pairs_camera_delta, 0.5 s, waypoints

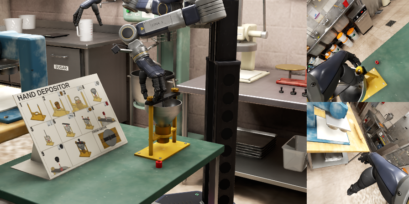R -312 -378 2254, -1 97 26, -97 6 -25, 96, tips 15 -12 123, 21 106 124, 4 106 125, -13 107 122, -28 104 102. L -8 -18 1647, 0 97 26, -76 -17 63, 31, tips 15 -24 124, 24 -69 125, 6 -70 125, -10 -40 65, -21 -39 59. Base. Camera 1419, 0 -97 -26

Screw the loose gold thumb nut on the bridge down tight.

R: position x=+0 y=-1 z=+0 thumb thumb_x=+0 thumb_y=+0 thumb_z=+0 | L: position x=+0 y=-1 z=+0 rotation rx=-0.2 ry=+1.5 rz=+0.4 grip=-21 thumb thumb_x=+1 thumb_y=-10 thumb_z=-2 index index_x=+0 index_y=+7 index_z=-1 middle middle_x=+0 middle_y=+6 middle_z=-1 ring ring_x=-1 ring_y=+0 ring_z=+0 little little_x=+0 little_y=-1 little_z=+0 | base forward=+0 left=+0 turn_left=+0.0
